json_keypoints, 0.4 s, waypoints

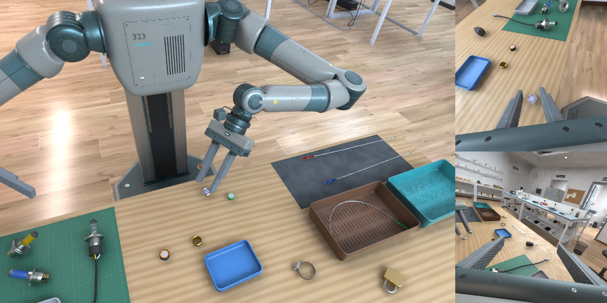R 571 -402 228, 68 71 -21, 73 -67 11, 128. L 482 24 49, 29 -54 -79, -88 -47 0, 40. Camera 982 -162 706, -64 31 -70, 38 92 6
{"right": {"points": [489.6, -486.8, 253.7, 516.4, -352.5, 220.1, 625.0, -451.8, 235.7]}, "left": {"points": [446.7, 89.7, 142.9, 455.2, 10.2, 48.5, 508.1, 38.5, 48.5]}}

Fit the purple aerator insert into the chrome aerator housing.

{"right": {"points": [489.7, -486.9, 253.7, 516.4, -352.7, 220.0, 625.1, -451.9, 235.8]}, "left": {"points": [431.2, 119.2, 214.2, 439.7, 39.7, 119.9, 492.6, 68.0, 119.9]}}
